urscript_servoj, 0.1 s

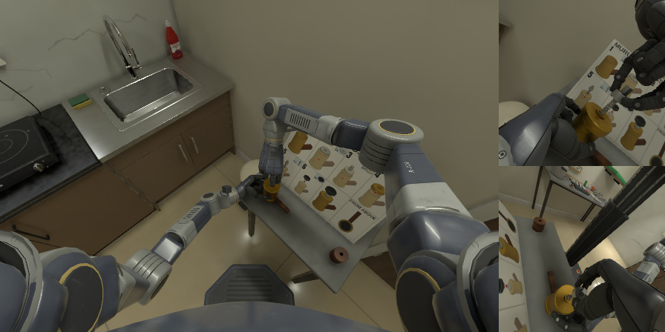R joints 11 71 -96 50 105 -100 -135, 449 -87 150, 0 -1 -100, -100 9 0, 18, tips 16 30 124, 24 62 126, 6 63 125, -10 43 56, -22 42 51. L joints 16 14 -47 45 126 -43 -49, 451 -79 47, -16 -95 -25, -99 17 0, 34, tips 16 -13 124, 16 -79 125, 6 -45 63, -10 -43 56, -22 -42 51. Torso joints 704. Base. Head 0 57. Camera 104 0 762, 54 0 -84, 0 -100 0
servoj([0.1952, 1.2429, -1.6753, 0.8661, 1.8293, -1.7456, -2.3580]) # right
rq_move(208) # right
set_thumb([0.016, 0.030, 0.124]) # right
set_index([0.024, 0.062, 0.126]) # right
set_middle([0.006, 0.063, 0.125]) # right
set_ring([-0.010, 0.043, 0.056]) # right
set_little([-0.022, 0.042, 0.051]) # right
servoj([0.2860, 0.2503, -0.8137, 0.7781, 2.1920, -0.7490, -0.8491]) # left
rq_move(164) # left
set_thumb([0.016, -0.013, 0.124]) # left
set_index([0.016, -0.079, 0.125]) # left
set_middle([0.006, -0.045, 0.063]) # left
set_ring([-0.010, -0.043, 0.056]) # left
set_little([-0.022, -0.042, 0.051]) # left
set_torso([0.704])
set_base([0.000, 0.000, 0.0000])
set_head([0.0011, 0.9995])

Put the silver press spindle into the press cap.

servoj([0.3604, 1.1921, -1.6272, 0.9787, 1.8764, -1.5812, -2.0149]) # right
rq_move(246) # right
set_thumb([0.018, 0.047, 0.119]) # right
set_index([0.022, 0.052, 0.123]) # right
set_middle([0.006, 0.057, 0.122]) # right
set_ring([-0.010, 0.044, 0.055]) # right
set_little([-0.021, 0.042, 0.051]) # right
servoj([0.2815, 0.2536, -0.8116, 0.7707, 2.1980, -0.7508, -0.8529]) # left
rq_move(205) # left
set_thumb([0.018, -0.039, 0.120]) # left
set_index([0.018, -0.055, 0.120]) # left
set_middle([0.006, -0.045, 0.062]) # left
set_little([-0.021, -0.041, 0.051]) # left
set_torso([0.706])
set_base([0.000, 0.000, -0.0001])
